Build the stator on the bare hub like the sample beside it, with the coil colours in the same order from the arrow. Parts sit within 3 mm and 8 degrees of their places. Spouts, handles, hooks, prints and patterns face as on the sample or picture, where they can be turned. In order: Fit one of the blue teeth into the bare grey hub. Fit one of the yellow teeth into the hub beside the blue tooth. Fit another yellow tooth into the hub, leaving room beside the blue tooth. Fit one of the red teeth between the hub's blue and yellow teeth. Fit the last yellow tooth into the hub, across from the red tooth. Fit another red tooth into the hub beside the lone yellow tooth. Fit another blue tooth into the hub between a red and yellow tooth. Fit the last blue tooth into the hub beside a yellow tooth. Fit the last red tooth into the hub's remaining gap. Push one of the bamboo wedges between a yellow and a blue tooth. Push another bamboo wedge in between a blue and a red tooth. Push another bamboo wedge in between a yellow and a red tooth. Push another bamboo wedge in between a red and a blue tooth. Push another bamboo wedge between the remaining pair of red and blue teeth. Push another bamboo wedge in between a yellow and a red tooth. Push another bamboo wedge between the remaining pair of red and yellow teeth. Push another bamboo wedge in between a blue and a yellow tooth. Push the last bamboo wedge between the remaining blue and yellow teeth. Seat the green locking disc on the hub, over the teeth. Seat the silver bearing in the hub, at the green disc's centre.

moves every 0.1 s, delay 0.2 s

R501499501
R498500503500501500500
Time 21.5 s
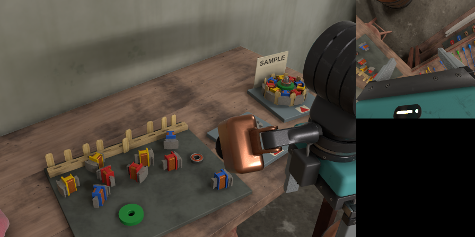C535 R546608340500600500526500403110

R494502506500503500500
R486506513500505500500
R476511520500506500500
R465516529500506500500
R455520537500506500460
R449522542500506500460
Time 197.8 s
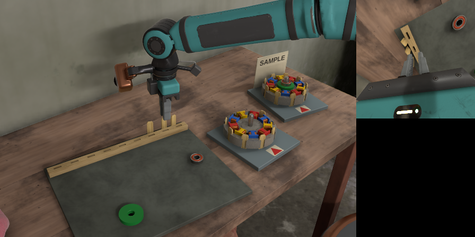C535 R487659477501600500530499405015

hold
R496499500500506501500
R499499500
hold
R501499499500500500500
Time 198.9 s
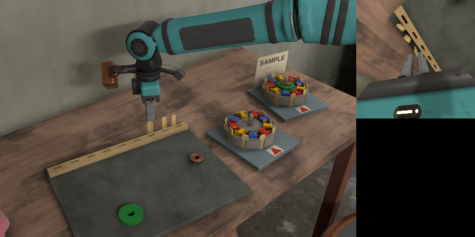C535 R480660478500600500518500402015

R501509498
R501514499
R501515499
R501512499500499500500
hold
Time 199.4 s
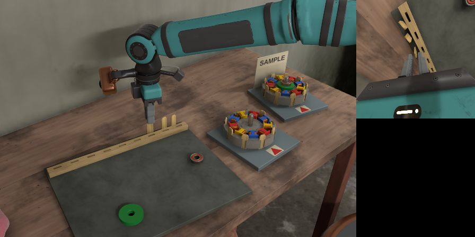C535 R480664478500600500529500404015

R501502500
hold
R501499500500500500485
hold
hold
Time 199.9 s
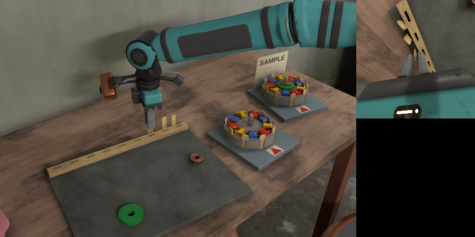C535 R480667478500600500530500405015

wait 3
R501498499
R501493499
R501487499
R502474500500501501500
R504463500500502501500
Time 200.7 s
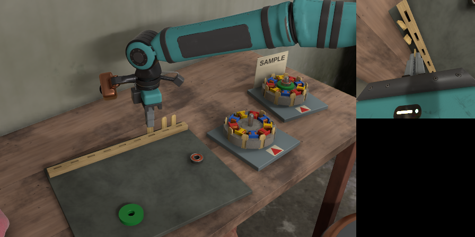C535 R480665478500600500530500405003

R511452502500504500500
R520446504500505500500
R534449508500506500500
R547455511500506500500
R558466513500507500500
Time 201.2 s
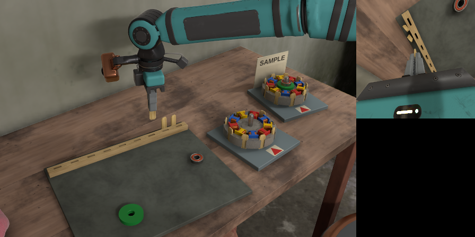C535 R485649479500600500526500403003

R564476514501507500500
R568486516501507500500
R570493516501506499500
R571498517500506499500
R570502516500506499500
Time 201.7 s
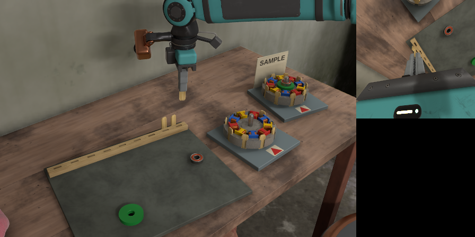C535 R509640485499600500516500401003

R570505516500507500500
R570507516500507500500
R568510515500507500500
R564513515500506500500
R554518512501506499500
